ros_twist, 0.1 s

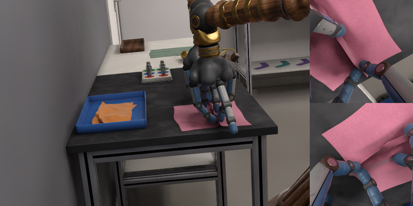R 491 75 826, 3 0 -100, 98 21 3, 0, tips 0 -16 176, 116 0 177, 0 2 173, -116 0 177. L 479 274 828, -7 -1 -100, -98 -20 7, 0, tips 0 7 180, 124 0 174, -1 -12 178, -125 0 173. Base. Camera 644 1527 1255, 1 -96 -28, -100 2 -9

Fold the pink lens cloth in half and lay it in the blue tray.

right_twist: {linear: {x: -0.002, y: 0.004, z: 0.033}, angular: {x: 0.00, y: 0.00, z: 0.00}}
right_gripper: {position: 0.000}
right_thumb: {thumb_x: 0.000, thumb_y: 0.000, thumb_z: 0.000}
right_index: {index_x: 0.000, index_y: 0.000, index_z: 0.000}
right_middle: {middle_x: 0.000, middle_y: 0.000, middle_z: 0.000}
right_ring: {ring_x: 0.000, ring_y: 0.000, ring_z: 0.000}
left_twist: {linear: {x: -0.002, y: 0.002, z: 0.031}, angular: {x: 0.00, y: 0.00, z: 0.00}}
left_gripper: {position: 0.000}
left_thumb: {thumb_x: 0.000, thumb_y: 0.000, thumb_z: 0.000}
left_index: {index_x: 0.000, index_y: 0.000, index_z: 0.000}
left_middle: {middle_x: 0.000, middle_y: 0.000, middle_z: 0.000}
left_ring: {ring_x: 0.012, ring_y: 0.000, ring_z: 0.005}
cmd_vel: {linear: {x: 0.000, y: 0.000}, angular: {z: 0.00}}
